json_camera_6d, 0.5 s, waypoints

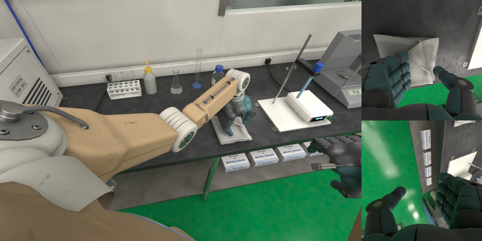R 499 148 551, 28 27 92, -3 -96 29, 88, tips 0 -58 181, 43 55 184, 14 55 184, -14 55 184, -43 55 184. L 275 13 829, 24 62 75, 96 -29 -7, 63, tips 0 45 180, 43 -44 184, 14 -44 184, -14 -44 184, -43 -44 184. Camera 689, 0 -66 -75
{"right": {"position": [0.499, 0.148, 0.551], "rotation": [-0.959, 0.112, 0.260, -0.033, -0.957, 0.288], "gripper": 0.088, "thumb": [0.000, -0.058, 0.181], "index": [0.043, 0.055, 0.184], "middle": [0.014, 0.055, 0.184], "ring": [-0.014, 0.055, 0.184], "little": [-0.043, 0.055, 0.184]}, "left": {"position": [0.275, 0.013, 0.829], "rotation": [-0.169, -0.731, 0.661, 0.955, -0.287, -0.073], "gripper": 0.063, "thumb": [0.000, 0.045, 0.180], "index": [0.043, -0.044, 0.184], "middle": [0.014, -0.044, 0.184], "ring": [-0.014, -0.044, 0.184], "little": [-0.043, -0.044, 0.184]}}

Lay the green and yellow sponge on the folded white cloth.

{"right": {"position": [0.500, 0.149, 0.551], "rotation": [-0.959, 0.112, 0.259, -0.034, -0.957, 0.289], "gripper": 0.089, "thumb": [0.000, -0.059, 0.181], "index": [0.043, 0.056, 0.184], "middle": [0.014, 0.056, 0.184], "ring": [-0.014, 0.056, 0.184], "little": [-0.043, 0.056, 0.184]}, "left": {"position": [0.341, -0.003, 0.834], "rotation": [-0.174, -0.730, 0.661, 0.929, -0.344, -0.136], "gripper": 0.084, "thumb": [0.000, 0.056, 0.180], "index": [0.043, -0.053, 0.184], "middle": [0.014, -0.053, 0.184], "ring": [-0.014, -0.053, 0.184], "little": [-0.043, -0.053, 0.184]}}
